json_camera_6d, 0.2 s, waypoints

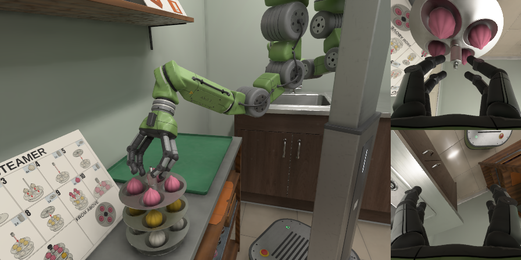R 479 -253 1468, 5 94 33, -73 27 -63, 126, tips 18 -74 147, 18 74 147, -18 74 147, -18 -74 147. L -113 100 576, -19 95 -25, 92 8 -38, 40, tips 18 28 147, 18 -28 147, -18 -27 146, -18 27 146. Base. Camera 490, -5 -94 -33
{"right": {"position": [0.479, -0.253, 1.468], "rotation": [0.683, 0.209, -0.699, -0.728, 0.266, -0.632], "gripper": 0.126, "thumb": [0.018, -0.074, 0.147], "index": [0.018, 0.074, 0.147], "middle": [-0.018, 0.074, 0.147], "ring": [-0.018, -0.074, 0.147]}, "left": {"position": [-0.113, 0.100, 0.576], "rotation": [0.339, 0.299, 0.892, 0.922, 0.083, -0.378], "gripper": 0.040, "thumb": [0.018, 0.028, 0.147], "index": [0.018, -0.028, 0.147], "middle": [-0.018, -0.027, 0.146], "ring": [-0.018, 0.027, 0.146]}, "base": [0.000, 0.000, 0.000]}

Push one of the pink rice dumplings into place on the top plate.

{"right": {"position": [0.479, -0.253, 1.468], "rotation": [0.683, 0.209, -0.699, -0.728, 0.265, -0.632], "gripper": 0.126, "thumb": [0.018, -0.074, 0.147], "index": [0.018, 0.074, 0.147], "middle": [-0.018, 0.074, 0.147], "ring": [-0.018, -0.074, 0.147]}, "left": {"position": [-0.110, 0.088, 0.580], "rotation": [0.339, 0.299, 0.892, 0.922, 0.083, -0.378], "gripper": 0.041, "thumb": [0.018, 0.029, 0.147], "index": [0.018, -0.029, 0.146], "middle": [-0.018, -0.028, 0.146], "ring": [-0.018, 0.027, 0.146]}, "base": [0.000, 0.000, 0.000]}
